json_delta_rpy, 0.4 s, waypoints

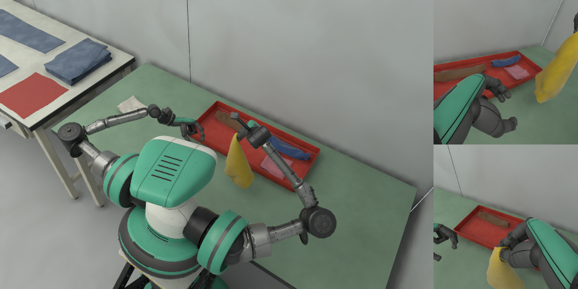R 435 -20 344, -4 50 -86, 100 9 0, 0, tips 16 45 124, 24 52 126, 6 45 124, -10 43 56, -22 42 51. L 417 173 208, -20 -69 -69, -96 29 -1, 36, tips 15 -21 124, 24 -72 126, 6 -72 125, -10 -40 66, -21 -39 59. Base. Camera -324 -413 1274, 55 36 -76, 57 -82 3

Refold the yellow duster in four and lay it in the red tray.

{"right": {"position": {"x": 3.3, "y": 0.1, "z": 1.8}, "rotation": {"roll": 1.2, "pitch": 0.2, "yaw": 0.0}, "thumb": {"thumb_x": 3.7, "thumb_y": 36.4, "thumb_z": -22.4}, "index": {"index_x": -7.0, "index_y": -22.0, "index_z": -10.9}, "middle": {"middle_x": -2.3, "middle_y": -15.5, "middle_z": -11.2}, "ring": {"ring_x": -0.4, "ring_y": -0.5, "ring_z": -0.1}, "little": {"little_x": 0.4, "little_y": 0.0, "little_z": -0.1}}, "left": {"position": {"x": 5.4, "y": -29.3, "z": -49.3}, "rotation": {"roll": -10.2, "pitch": 3.0, "yaw": 9.5}, "thumb": {"thumb_x": 0.1, "thumb_y": -0.1, "thumb_z": 0.0}, "middle": {"middle_x": 0.0, "middle_y": 0.1, "middle_z": 0.0}, "ring": {"ring_x": -0.1, "ring_y": -0.1, "ring_z": -0.5}, "little": {"little_x": 0.3, "little_y": 0.1, "little_z": 0.1}}, "base": {"forward": -0.1, "left": 0.1, "turn_left": 0.0}}
